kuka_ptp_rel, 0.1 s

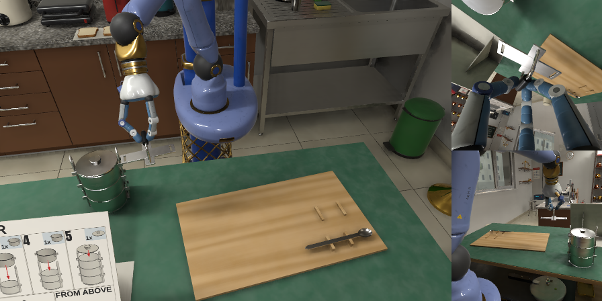R joints 65 12 37 91 11 54 -128, 534 -221 274, 50 5 -87, -7 100 1, 8, tips 0 -23 146, 7 3 145, -5 3 145. Torso joints 496. Base. Camera 1197 -156 800, -73 14 -67, 19 98 0

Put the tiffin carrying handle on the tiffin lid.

PTP_REL {A1 1.21, A2 1.90, A3 -0.93, A4 -2.51, A5 -0.01, A6 1.47, A7 -1.87}
GRIP(0.0)
